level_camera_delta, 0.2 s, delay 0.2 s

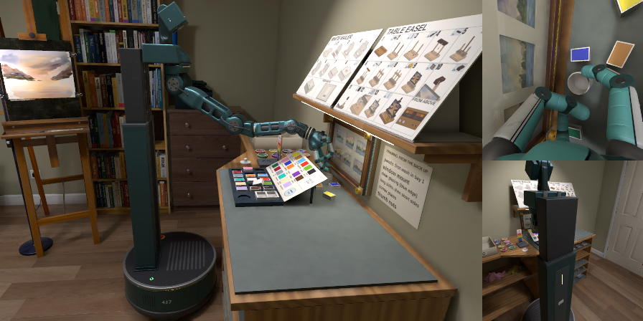R 415 441 1270, 52 81 -28, -76 59 29, 59, tips 0 30 107, 36 21 153, -36 21 153. Base. Camera 1361, 1 32 95, 100 -3 0

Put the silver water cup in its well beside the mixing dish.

R500528501500500500499t500500500i500500500m500500500 B500500500
